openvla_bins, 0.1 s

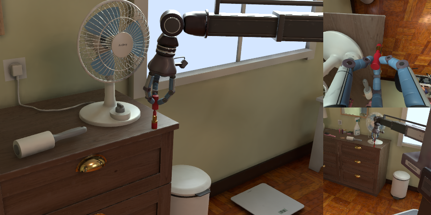R -19 -26 1318, -20 91 37, 18 40 -90, 14, tips 0 -17 146, 12 7 145, -12 6 146. Camera 1361, 3 -93 -37

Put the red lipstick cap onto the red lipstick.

128 132 130 128 128 128 35 128 128 128 129 127 129 128 128 128
